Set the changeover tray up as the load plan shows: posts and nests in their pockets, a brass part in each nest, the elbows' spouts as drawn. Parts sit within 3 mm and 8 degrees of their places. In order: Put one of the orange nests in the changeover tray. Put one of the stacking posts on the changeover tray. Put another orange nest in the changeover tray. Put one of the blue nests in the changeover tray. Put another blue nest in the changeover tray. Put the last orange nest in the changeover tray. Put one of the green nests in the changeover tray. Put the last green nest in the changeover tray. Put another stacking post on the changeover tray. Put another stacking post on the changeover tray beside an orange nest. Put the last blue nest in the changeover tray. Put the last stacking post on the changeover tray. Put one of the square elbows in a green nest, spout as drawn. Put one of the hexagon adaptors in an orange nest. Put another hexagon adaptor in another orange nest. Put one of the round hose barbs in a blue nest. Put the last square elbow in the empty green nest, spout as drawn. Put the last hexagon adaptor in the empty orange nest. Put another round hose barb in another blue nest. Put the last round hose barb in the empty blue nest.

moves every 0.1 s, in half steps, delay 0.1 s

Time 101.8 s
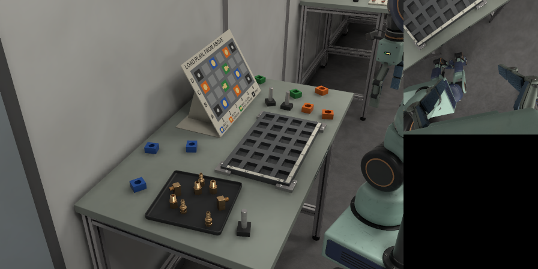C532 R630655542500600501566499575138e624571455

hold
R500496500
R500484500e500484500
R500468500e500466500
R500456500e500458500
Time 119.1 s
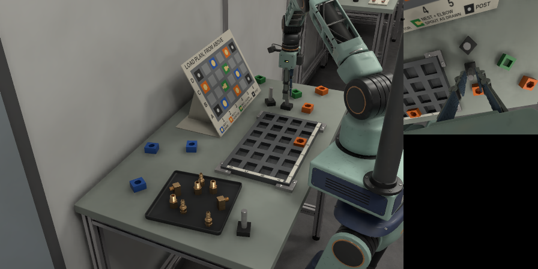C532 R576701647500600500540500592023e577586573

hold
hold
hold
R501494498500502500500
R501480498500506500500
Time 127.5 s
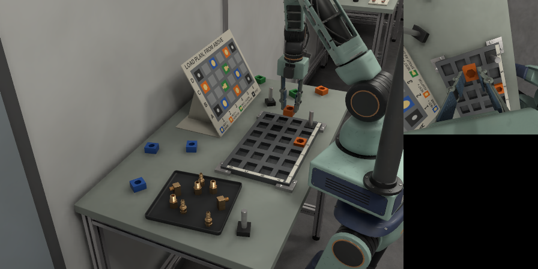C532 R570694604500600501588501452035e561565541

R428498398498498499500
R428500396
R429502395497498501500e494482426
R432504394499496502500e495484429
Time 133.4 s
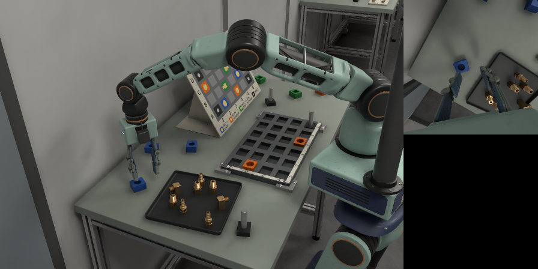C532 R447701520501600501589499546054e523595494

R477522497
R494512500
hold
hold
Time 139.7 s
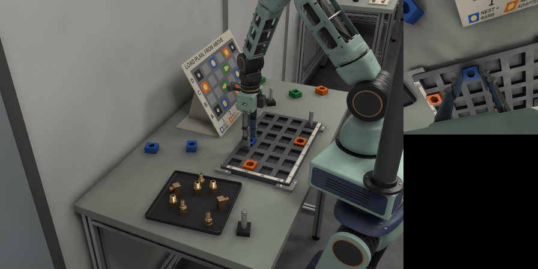C532 R533707576500600500544500590048e556565535

R497494501
R497482501
R480466500499498502500
R449450503499496502500
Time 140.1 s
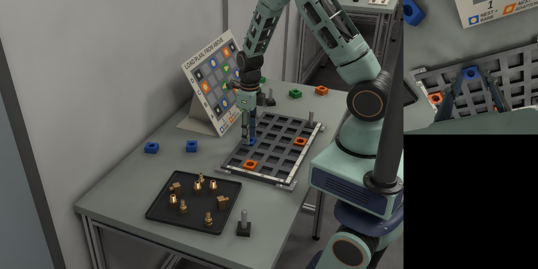C532 R532705576500600500544500590048e556564534

R416450504500494500500
R393464501499490497500
R382480498499488497500
R376490496500488500500
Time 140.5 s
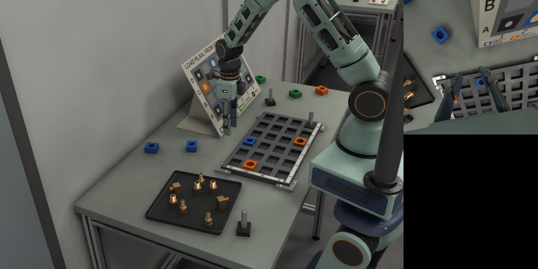C532 R513695576500600500538500592048e554564529

R378498492501488503500
R375504493501488503500
R375508493499490502500
R374510495499490502500
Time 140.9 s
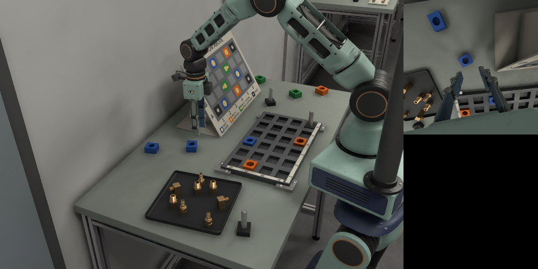C532 R486694575500600500530500595048e542574528

R380514498501490503500
R378518497501492503500
R388522499501494503500
R407524500501494503500
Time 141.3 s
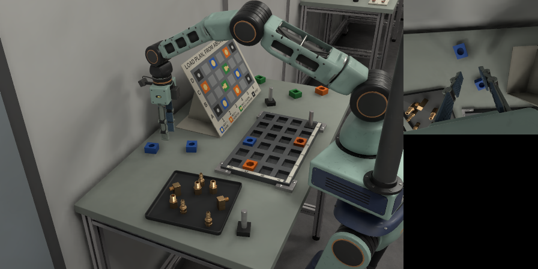C532 R459697574501600500524500597049e529593531

R434524503
R462524502
R482518501
R493508501
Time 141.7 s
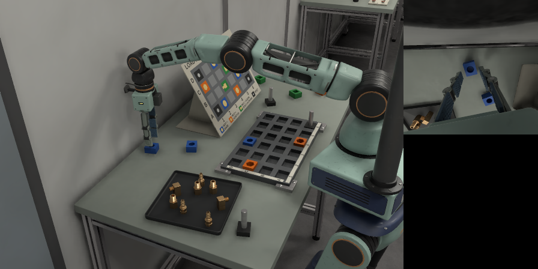C532 R447702574501600500522500597048e523614534

R497502501499498502500
hold
hold
R499512502
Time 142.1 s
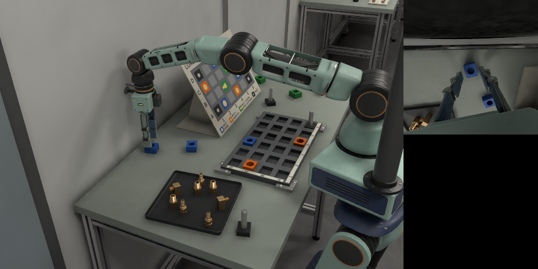C532 R447703574500600500522500598048e523615534

R499524502500502500500
R500526500
R500518500500500500475
hold
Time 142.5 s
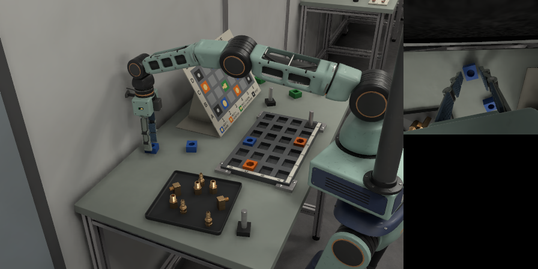C532 R446707574500600500522500597048e522618535

hold
R500500500
hold
hold
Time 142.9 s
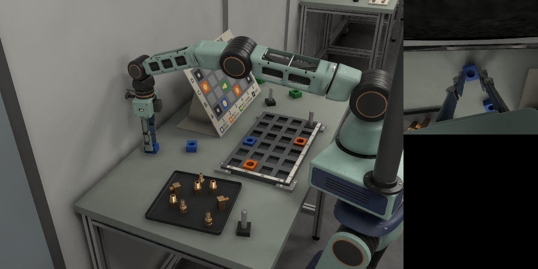C532 R447708574500600500522500598035e522619535

R500498500
R502486501
R510470502500504500500
R542458504500512500500
R573452507500520500500e530380474
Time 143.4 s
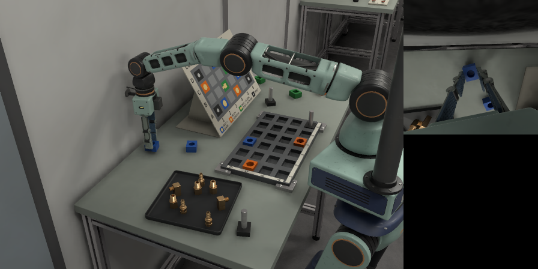C532 R447705574500600500523500597035e523615534

R598454508500530500500e540376471
R615462511501538498500e545392475
R622474514499546497500
R622478514499552497500
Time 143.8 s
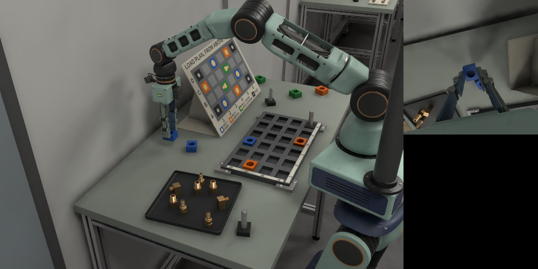C532 R467696576498600500543500590035e531588529

R623484517500556496500
R622490518500558496500
R623496521499562497500
R623496523499562497500
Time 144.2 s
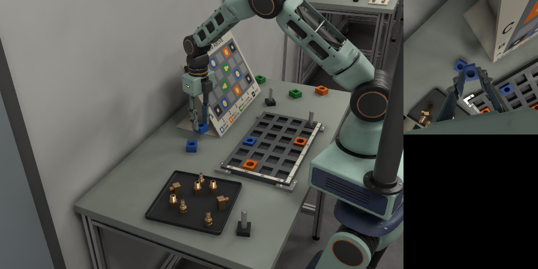C532 R494692580499600500576501565035e542573526

R621500522499562497500
R623504521501562498500
R621506522501560498500
R623506523499558497500e524486510
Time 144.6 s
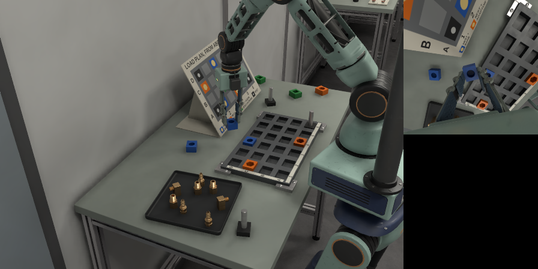C532 R521693585499600500597501522035e551565527

R623510523499556497500
R619514521501552498500
R620516520501544498500
R616518518501538498500
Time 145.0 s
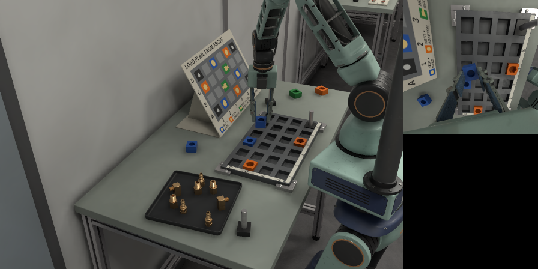C532 R547695590499600500598501480035e557562531

R598522515500530500500
R580526510501522498500
R548526505499510497500
R521522502501504498500
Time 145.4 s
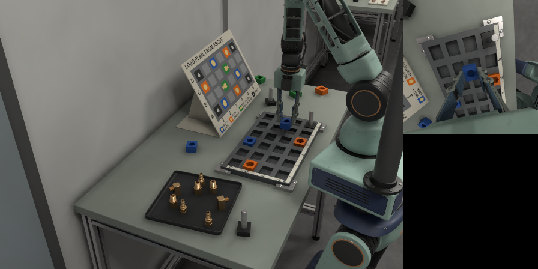C532 R569700593499600500590501457035e563563539

R506514500
R500504500500500500500
R500500500
hold
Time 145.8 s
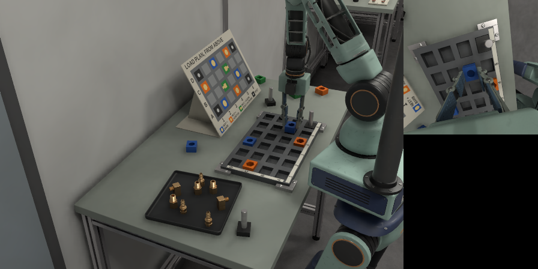C532 R572703594500600500590500456035e563564542

hold
R498502499
R498504499500498500500
R501508498
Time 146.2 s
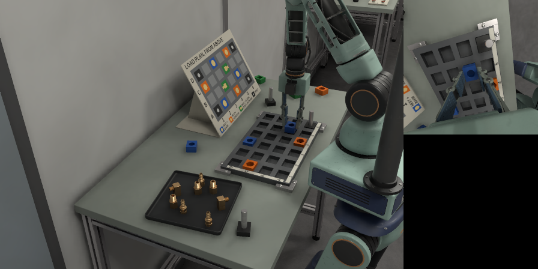C532 R572704594500600500590500456035e563564542

R501510498
R500510500
R500510500
R500508500
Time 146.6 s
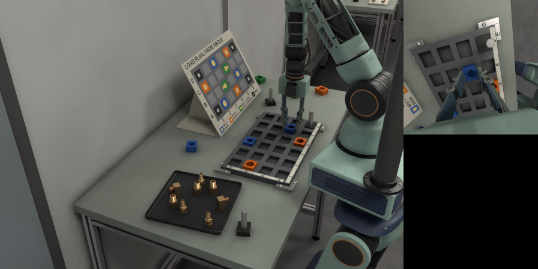C532 R572706594500600500590500456035e563565544

R500508500
R500510500
R500510500
hold
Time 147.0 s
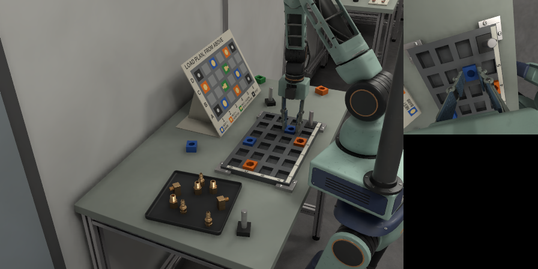C532 R572708594500600500590500456035e563566545

hold
R500500500500500500500
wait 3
R500500500500500500510
R500500500500500500506
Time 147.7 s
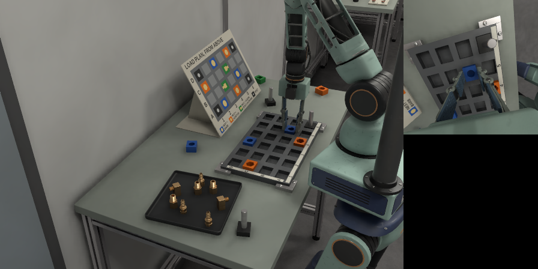C532 R572708594499600500590501456035e563566545

hold
hold
R500496500
R498486499501500498500
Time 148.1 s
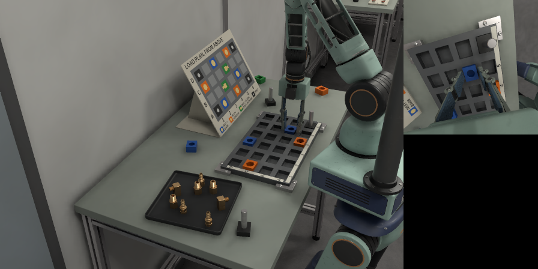C532 R572708594499600500590501456042e563566545

R498468499
R500440500
R500420500
R500422500
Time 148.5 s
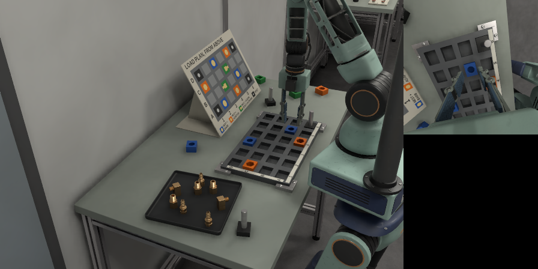C532 R572698593500600500590500456042e564562540

R499438502
R499466502
R499490502
R499500502
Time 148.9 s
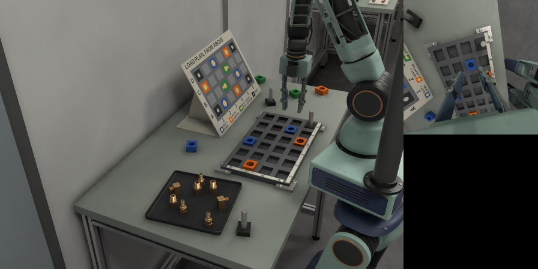C532 R572687593500600500590500456042e568556531

hold
hold
hold
B501498500
B502494500
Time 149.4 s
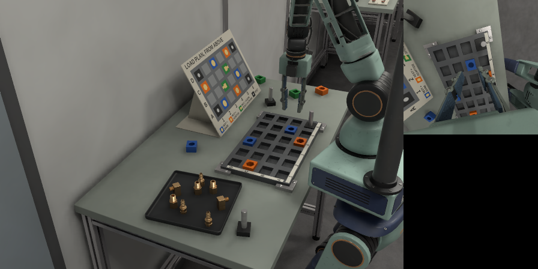C532 R572687593500600500590500456042e568556531

B502490500
B503486500
B504483500
B506480500
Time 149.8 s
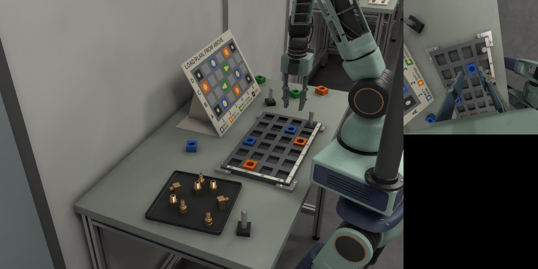C532 R574687598500600500590500456042e570556535

B506477500
B507474500
B507471500
B508469500
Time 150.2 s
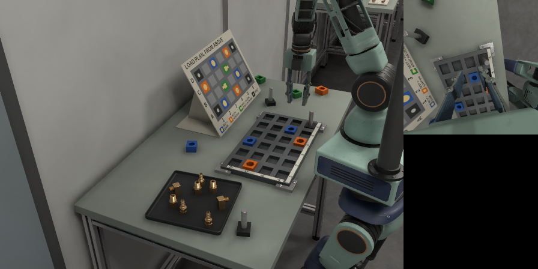C532 R579687608500600500590500456042e574556544

B509467500
B509465500
B509463500
B510462500
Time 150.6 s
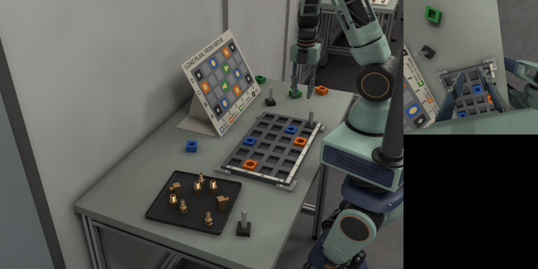C532 R586687621500600500590500456042e581556557

B510462500
B510462500
B510462500
B510463500
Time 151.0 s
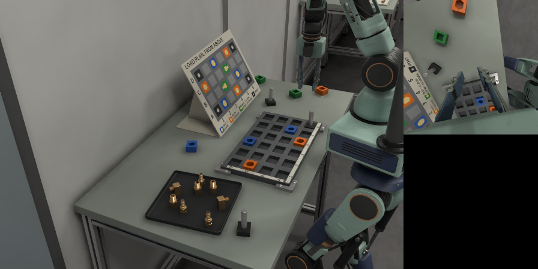C532 R594687637500600500590500456042e589556573

B510463500
B509464500
B508466500
B508468500
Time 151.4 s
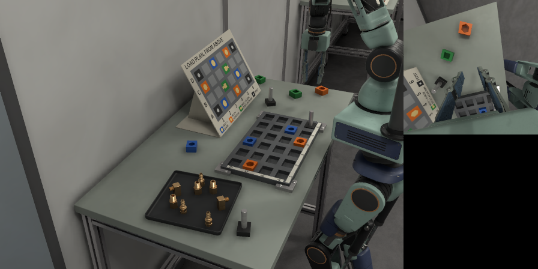C532 R602687652500600500590500456042e597556588

B508470500
B508471500
B507474500
B506477500
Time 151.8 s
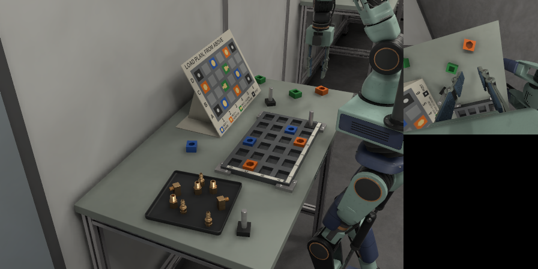C532 R608687664500600500590500456042e603556600

B505481500
B504484500
B503488500
B502491500
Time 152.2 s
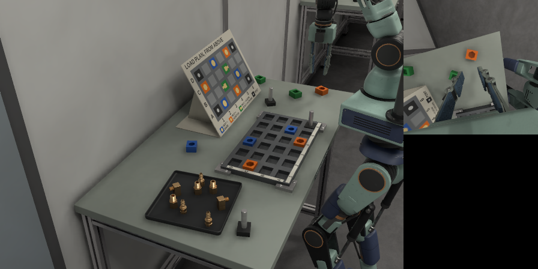C532 R612687671500600500590500456042e608556608

B501495500
hold
hold
R505512504500508500512
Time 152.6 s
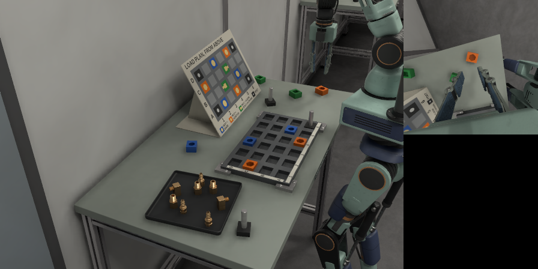C532 R613687673500600500590500456042e609556611

R511524509500518500500
R518540514500534500500
R519550512502546501500
R519554512503550499500
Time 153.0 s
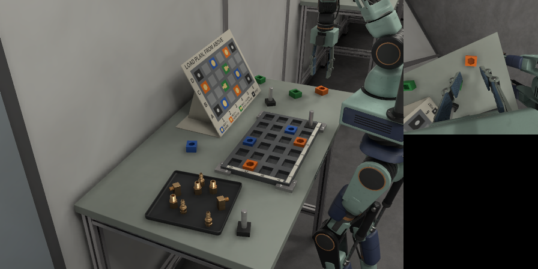C532 R615694675500600500580500440054e606560615

R517548511501542498500
R512536507500528500500
R507524505502514501500
R504512502
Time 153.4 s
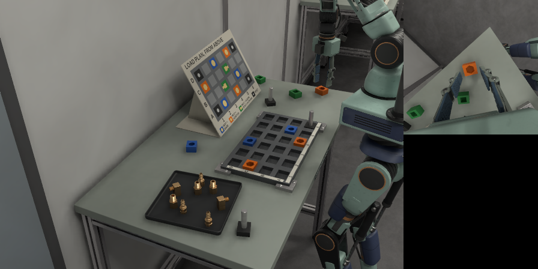C532 R618703677500600500561500421054e602567623

hold
R500500500
hold
R500502500
R500514500500502500500
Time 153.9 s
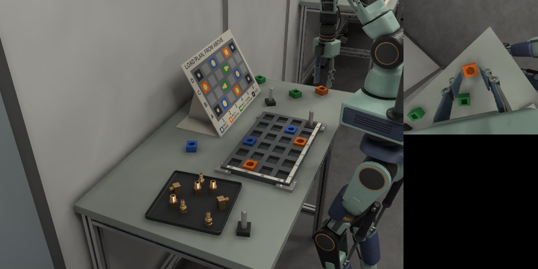C532 R618704677500600500560500420054e602567624

R499524502
R497526501
R500520500500500500476
R500510500
